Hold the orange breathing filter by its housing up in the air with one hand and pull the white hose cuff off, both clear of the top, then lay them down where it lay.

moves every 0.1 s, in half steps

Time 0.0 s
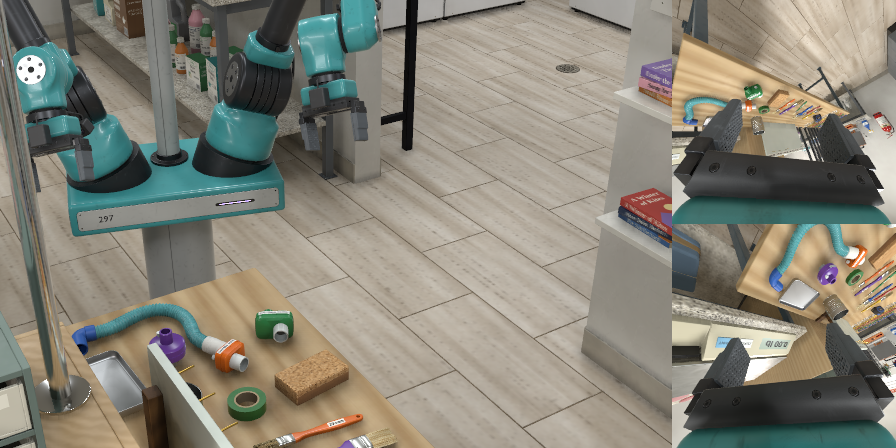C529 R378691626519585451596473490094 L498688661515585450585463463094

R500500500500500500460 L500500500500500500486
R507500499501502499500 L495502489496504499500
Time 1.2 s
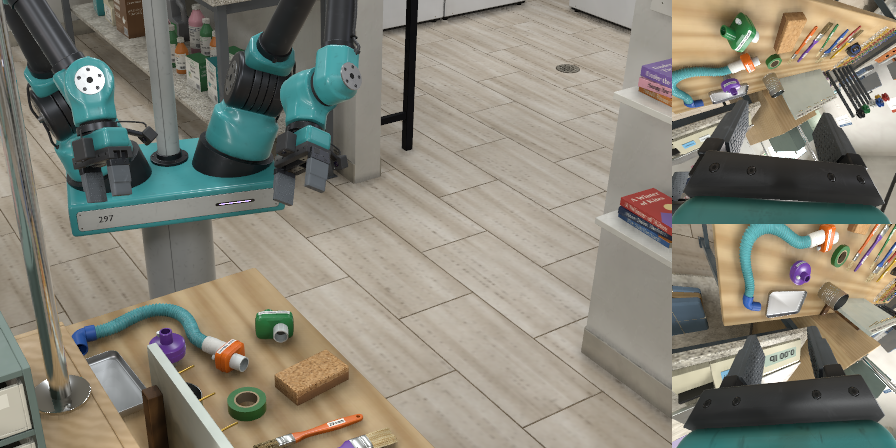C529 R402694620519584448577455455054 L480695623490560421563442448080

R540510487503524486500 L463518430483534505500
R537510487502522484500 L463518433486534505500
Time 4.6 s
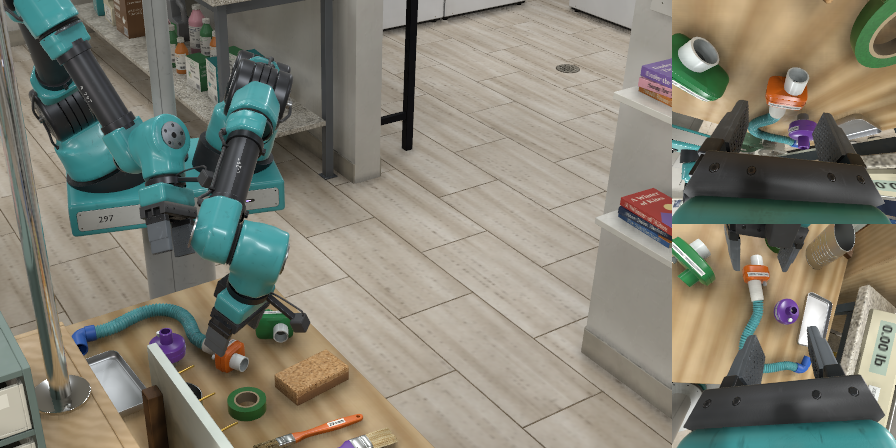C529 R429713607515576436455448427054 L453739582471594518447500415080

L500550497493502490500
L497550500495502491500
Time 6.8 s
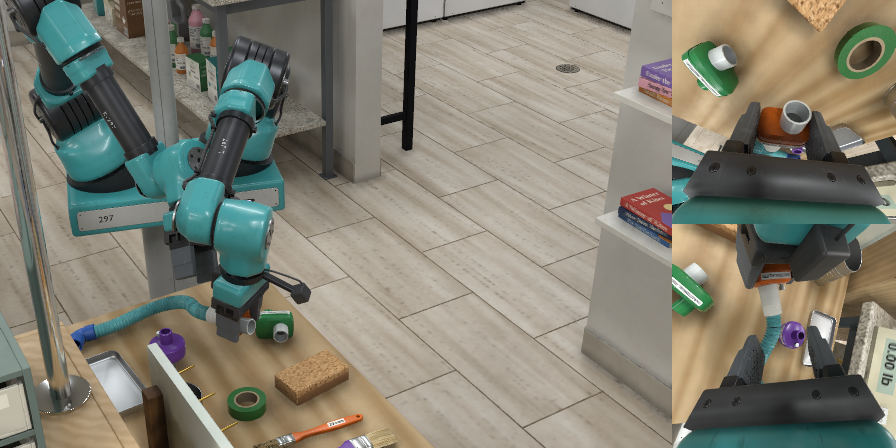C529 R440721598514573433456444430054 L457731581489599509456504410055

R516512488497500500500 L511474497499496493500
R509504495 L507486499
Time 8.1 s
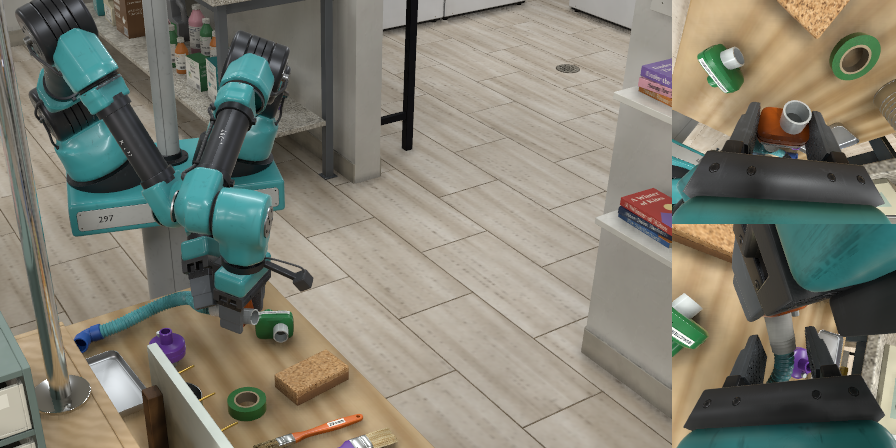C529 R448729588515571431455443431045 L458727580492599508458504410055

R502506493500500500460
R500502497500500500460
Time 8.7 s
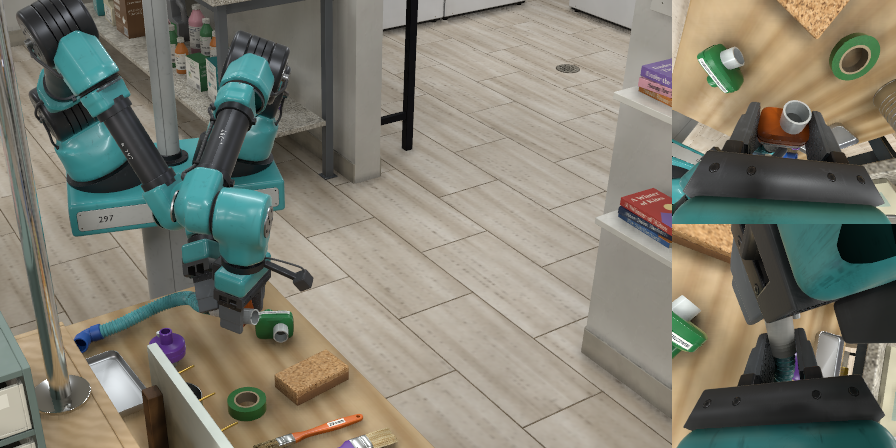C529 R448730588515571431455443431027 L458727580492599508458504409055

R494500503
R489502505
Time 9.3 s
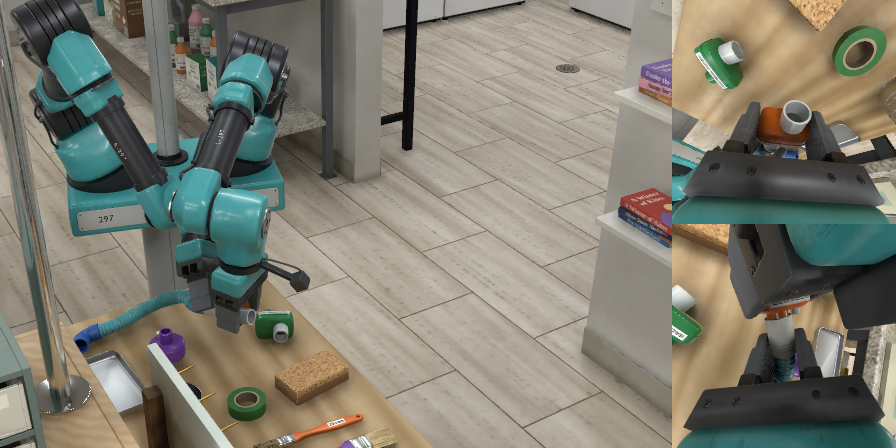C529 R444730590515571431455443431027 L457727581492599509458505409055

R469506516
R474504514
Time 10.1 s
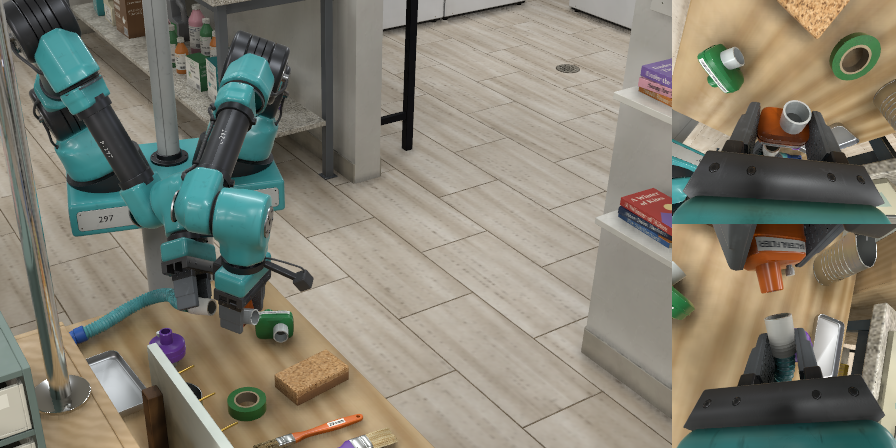C529 R438732593515572432454444431027 L458727580492599508458504410055

R504514507521502496500 L500516494501502504500
R504520510527504496500 L500526494503504509500
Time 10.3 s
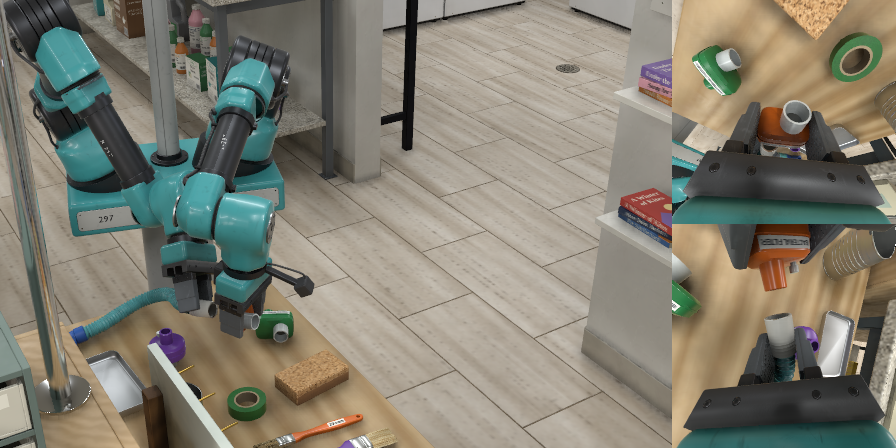C529 R439734594515577439453451427027 L459729580490599509457504410055

R505524511531504495500 L500532494503506511500
R507528513533504494500 L499540493503506511500
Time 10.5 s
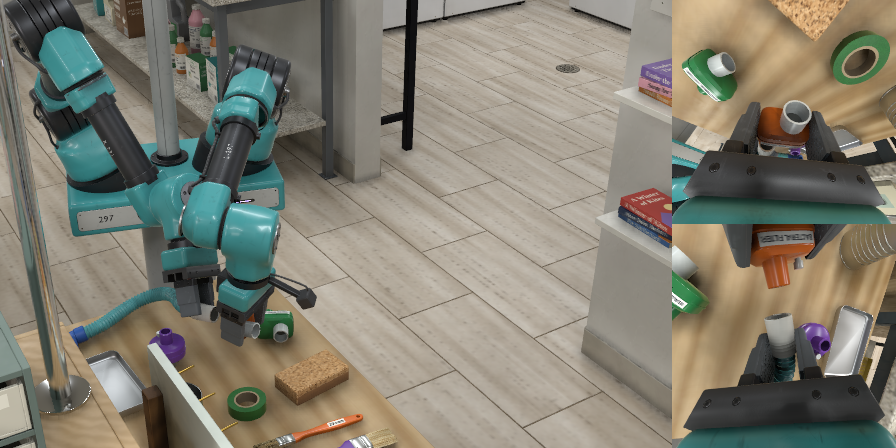C529 R439737595516584448451461422027 L459733579486598511454503411055

R505528511531504495500 L499542493501506513500
R504528510528506495500 L500542494501504513500
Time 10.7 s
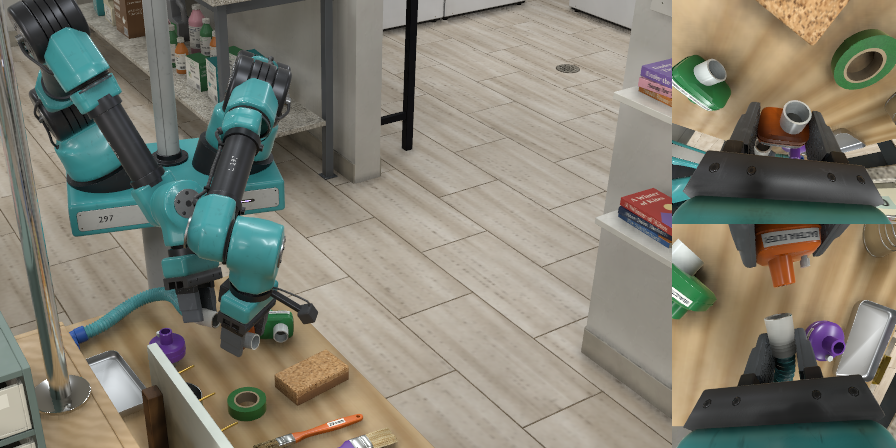C529 R440740596517589458449472419027 L459738578482598512452501412055

R503524509526506495500 L500536497503504511500
R503524509526504495500 L497536497503504509500
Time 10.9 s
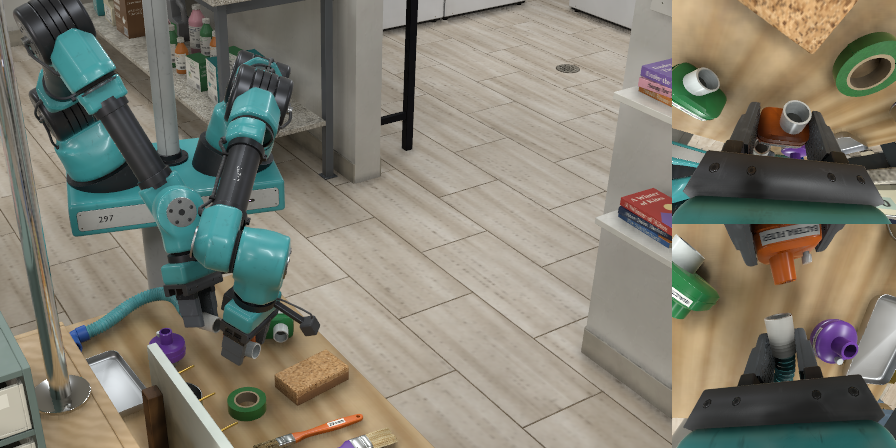C529 R440742597518592467447481418027 L458742578478597513451500413055

R503526509524504496500 L499536499503502506500
R501528507520504498500 L501532499
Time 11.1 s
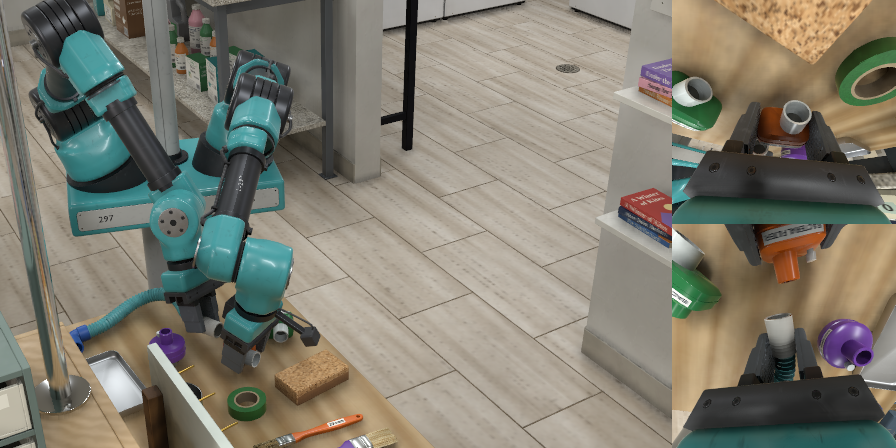C529 R440745598519595474445489417027 L458746578476596514451500413055

R503534506 L501528499
R503534503503500500500 L500522500
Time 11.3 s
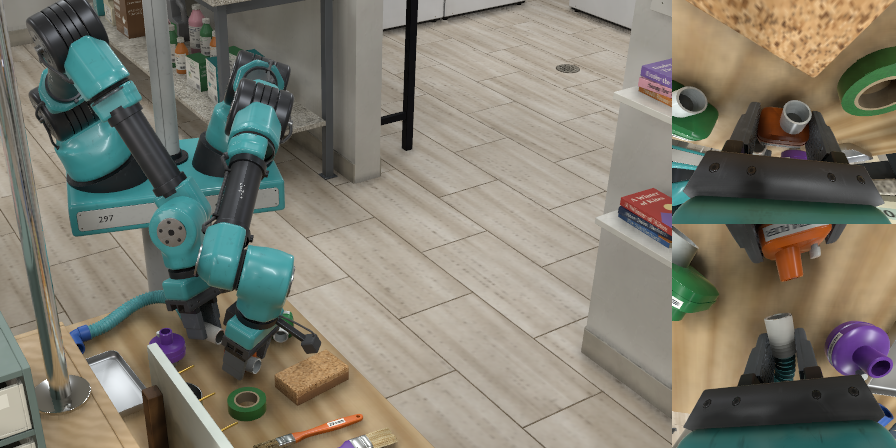C529 R441749598519595477445491417027 L458749578476596514451500413055

R501524501 L500514500
R499514501 L500508500
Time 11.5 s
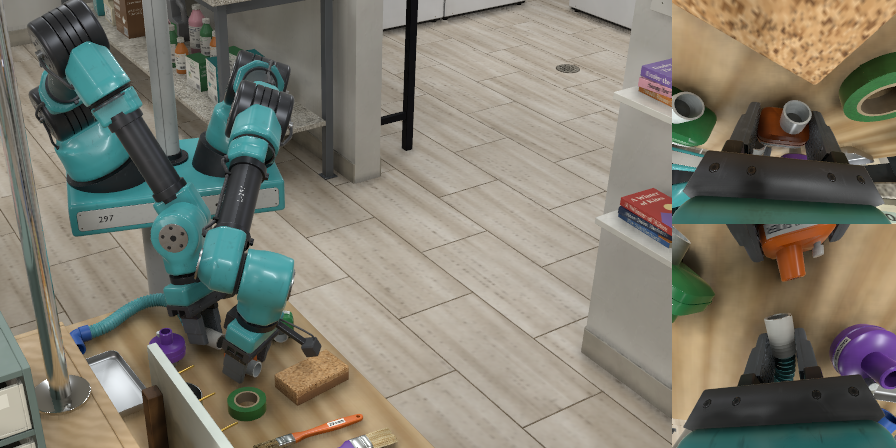C529 R441751598519595477445491417027 L458750578476596514451500413055

R497508500 L500504500
R499504499 L500504500
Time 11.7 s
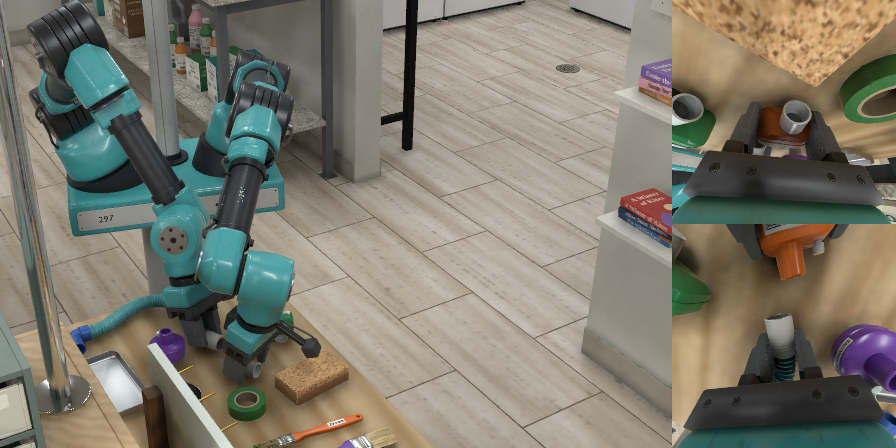C529 R441752598519595477445491417027 L458751578476596514451500413055

R500502500
hold
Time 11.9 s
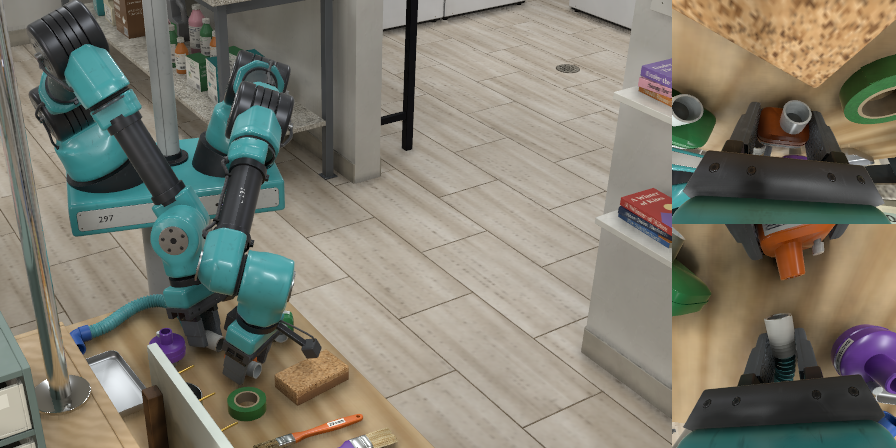C529 R441752598519595477445491417027 L458751578476596514451500413055

R500500500
hold
R500500500500500500515 L499500499500500500515
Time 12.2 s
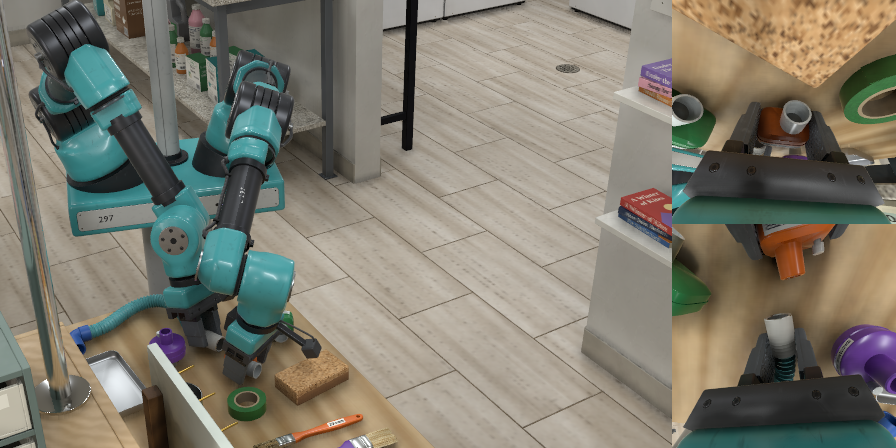C529 R441752598519595477445491417027 L458751578476596514451500413055

hold
hold
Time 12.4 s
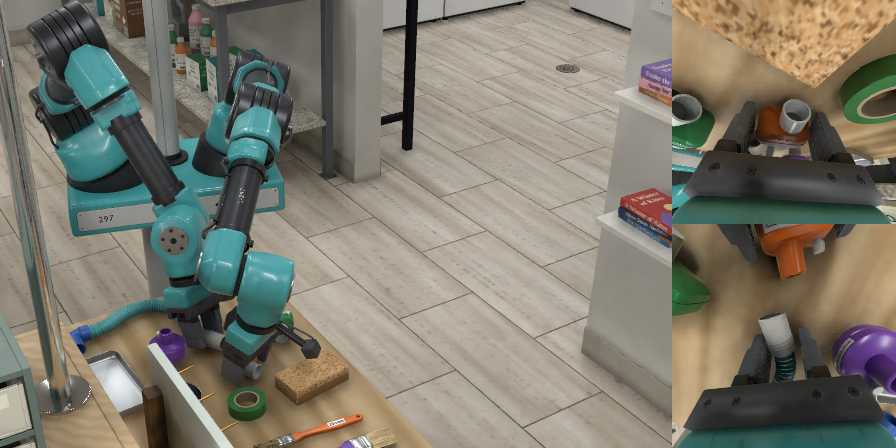C529 R441752598519595477445491417041 L458751577476596514451500413069

hold
hold
hold
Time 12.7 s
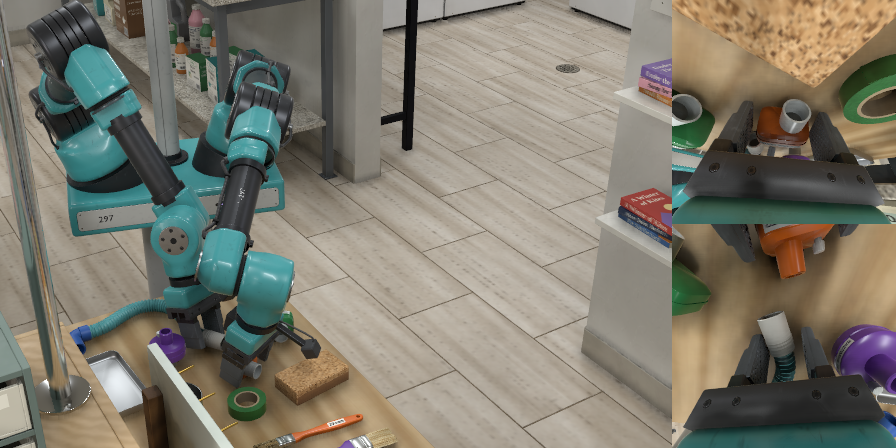C529 R441752598519595477445491417042 L458751577476596514451500413070

R500492500 L500492500
R499478501499500499500 L501480499497502500500
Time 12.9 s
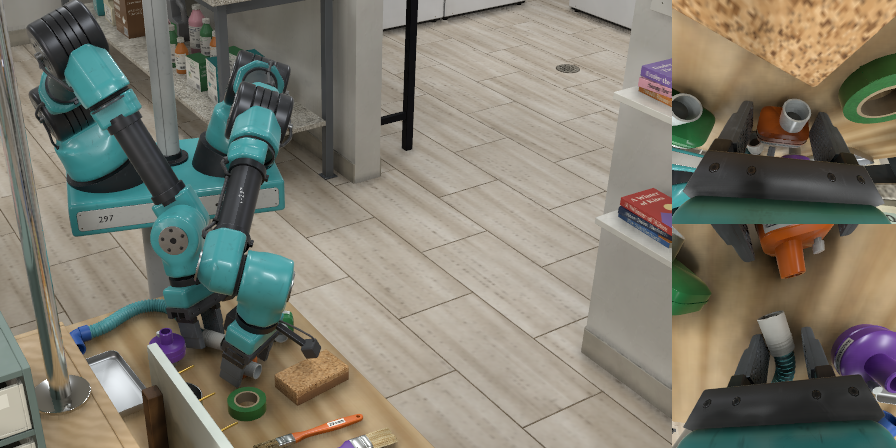C529 R441752598519595477445491417042 L458750577476596514451500413070

R497464503497500497500 L504464499496502501500
R496454504496500499500 L506452497494500500500
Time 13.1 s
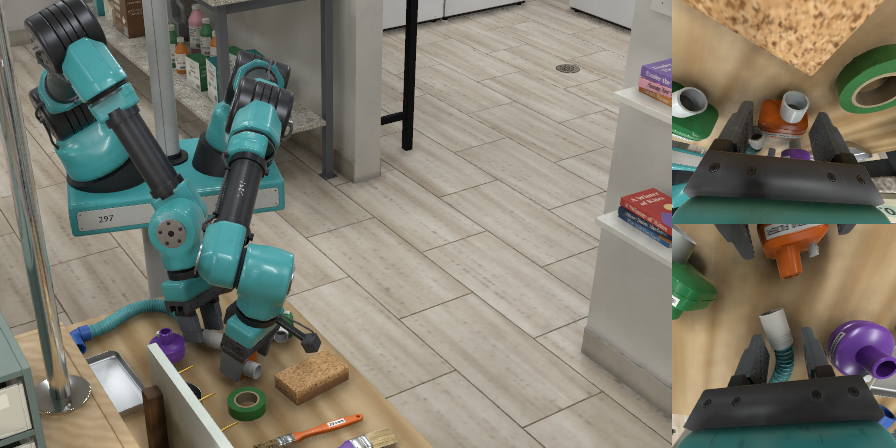C529 R440748598520595476445491417042 L459747577476596512450499414070

R496442504493496498500 L507440499491498503500
R493438507492488500500 L507438499490498510500
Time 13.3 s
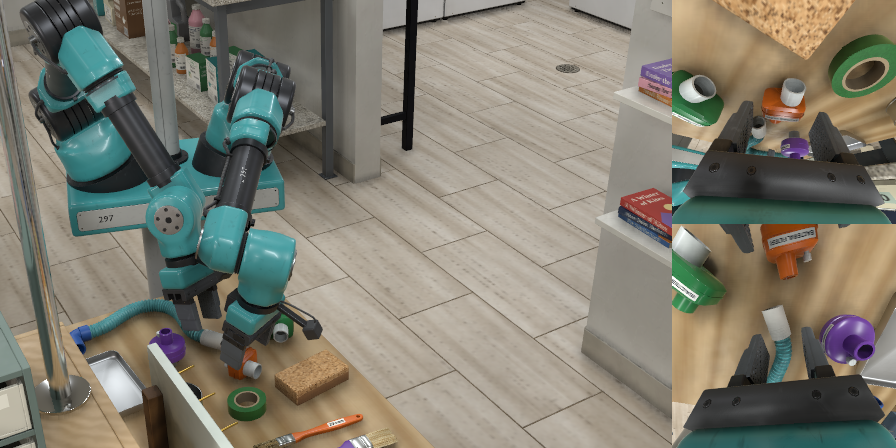C529 R440742599521594474446489416042 L459740577475596509450496413070

R487436510490482501500 L513438502488496517500
R480440511489476505500 L517442506485494522500
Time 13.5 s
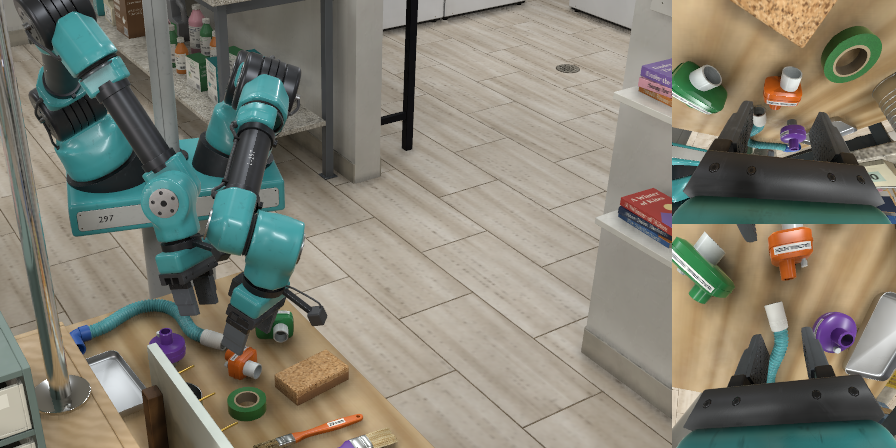C529 R438735600523593472452486414042 L460733577470595505452489413070

R473446515489472508500 L524444510483492525500
R466454519491474508500 L528450515484492524500
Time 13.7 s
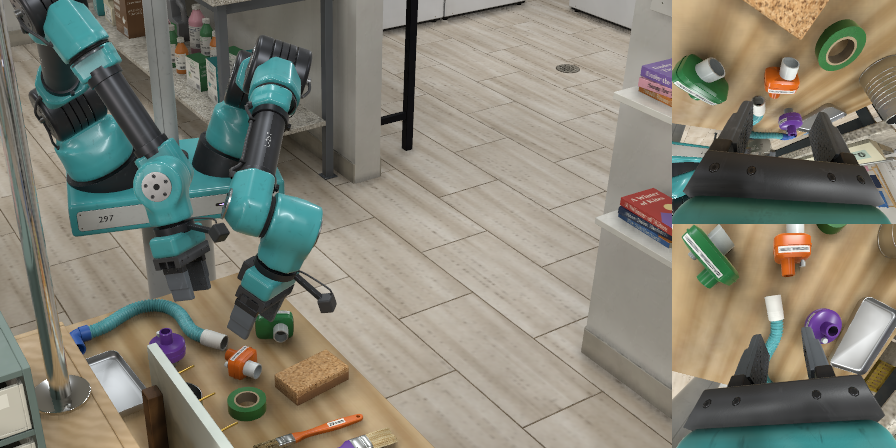C529 R436729601523593470462480410042 L463727578461592497456479413070

R464464521493480507500 L531460518487492521500
R467474518494484506500 L528470518490492515500
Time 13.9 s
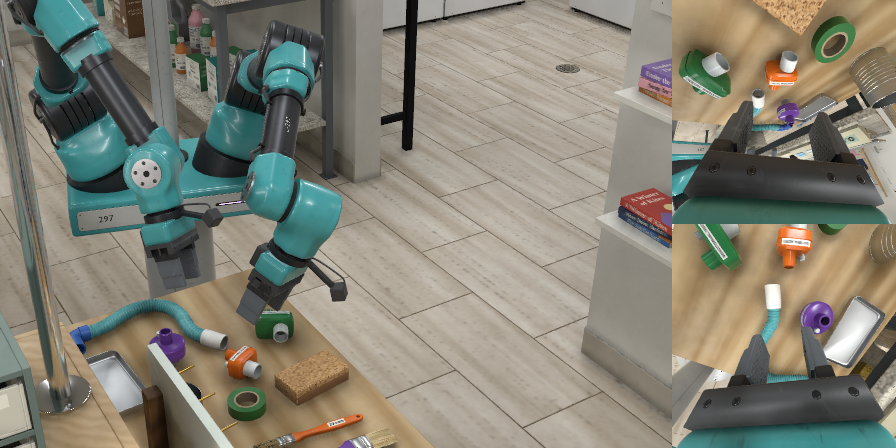C529 R431724604523592469470476408042 L466723580454588491460471413070

R479486512497490503500 L521482513494494508500
R490494507
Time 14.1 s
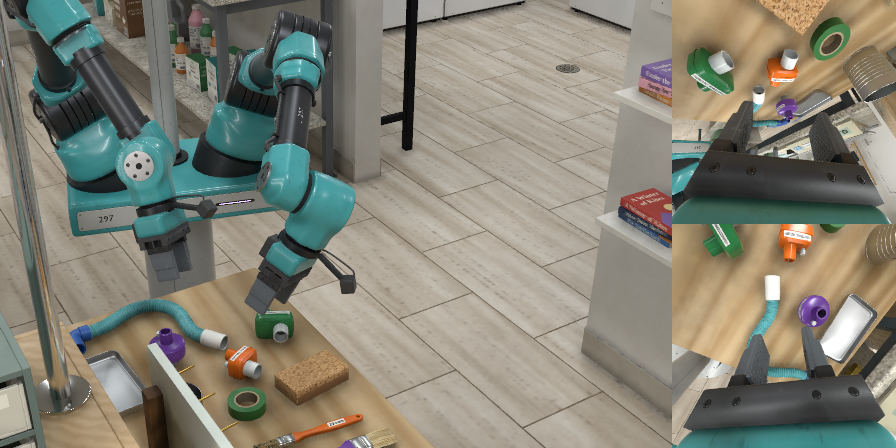C529 R429722605524592469474475407042 L469720582451586487464467413070

L503500500
hold
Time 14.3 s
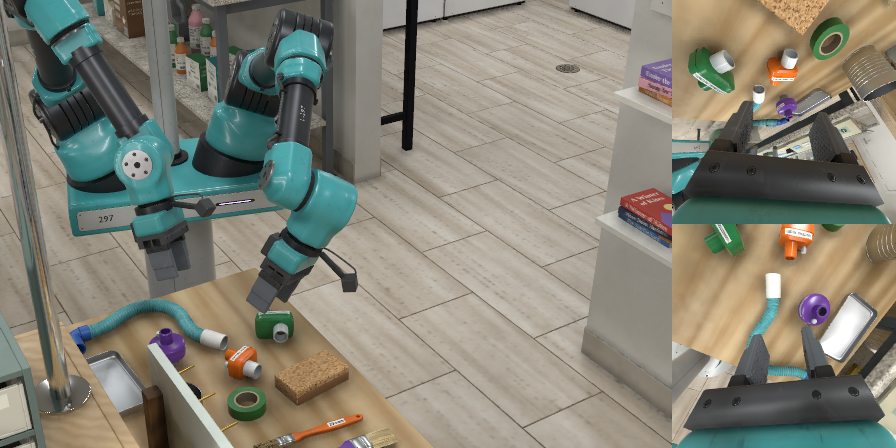C529 R428722605524592469474475407042 L469720582451586487464467413070

hold
hold
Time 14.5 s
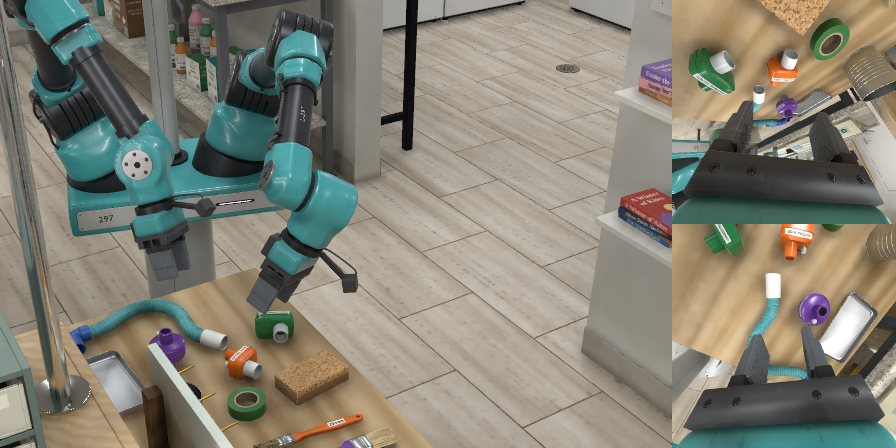C529 R428722605524592469474475407042 L469720582451586487464467413070

hold
hold
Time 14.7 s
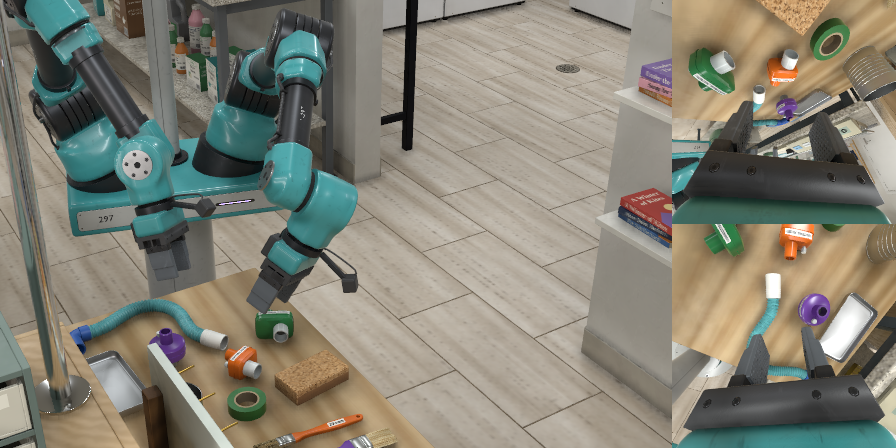C529 R428722605524592469474475407042 L469720582451586488464467413070

hold
hold
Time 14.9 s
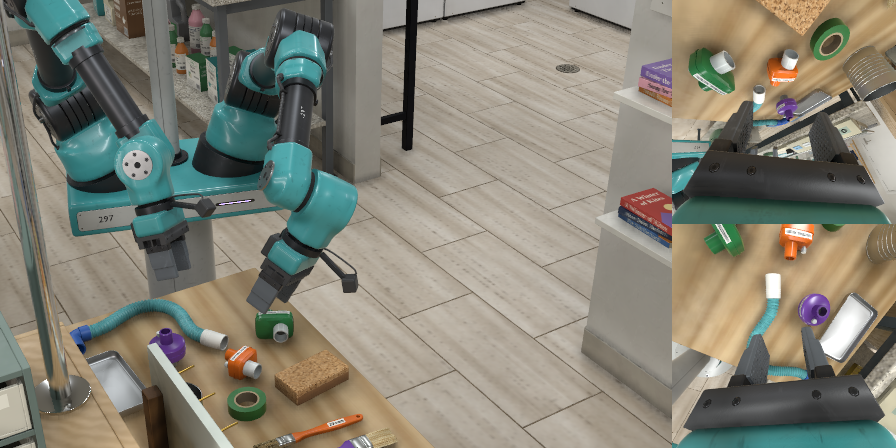C529 R429722605524592469474475407042 L469720582451586488464467413070

hold
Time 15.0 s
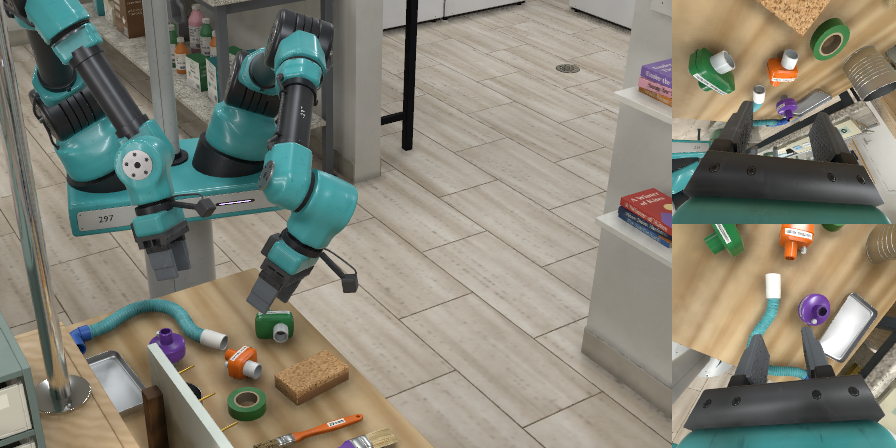C529 R429722605524592469474475407042 L469720582451586488464467413070

hold
hold
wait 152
done
